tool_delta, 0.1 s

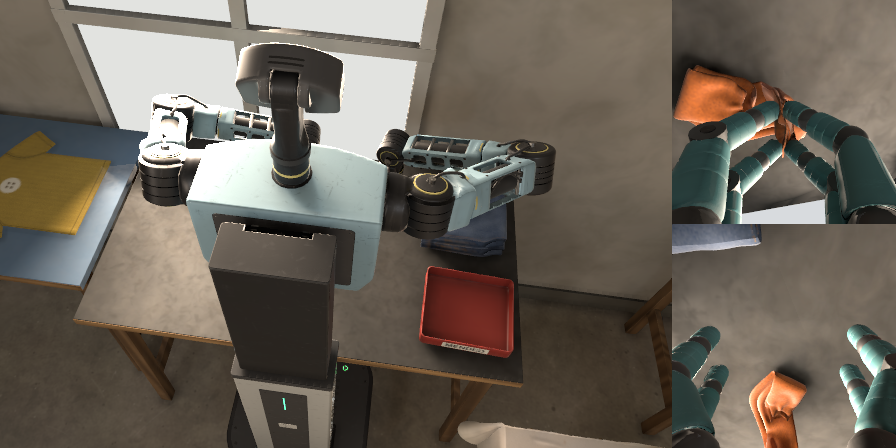R 156 1172 881, 0 100 0, -21 0 -98, 99, tips 18 -57 131, 19 57 131, -19 57 131, -19 -57 131. L -67 1195 936, -9 100 3, -96 -9 27, 0, tips 19 6 131, 19 -10 131, -19 -8 132, -19 8 132. Base. Camera 2048, 2 82 57, 100 -2 0

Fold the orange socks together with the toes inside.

R500500500500500500501t500500501i500500500m500500500r500500500 L501478496489499509499t500483491i500526485m500527484r500474485 B500500500
